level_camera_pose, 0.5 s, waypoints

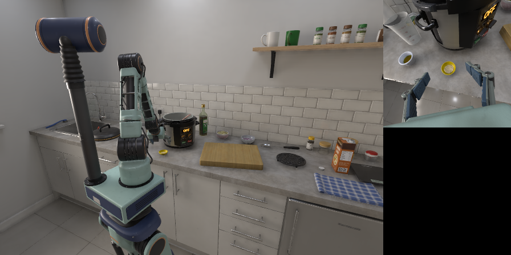R -222 526 1228, 4 71 70, 100 0 -5, 106. Base. Camera 653, -1 33 95, 100 2 0
R445632557504571570600500495106 B500500500

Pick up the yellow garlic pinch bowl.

R445656570503566575600500495106
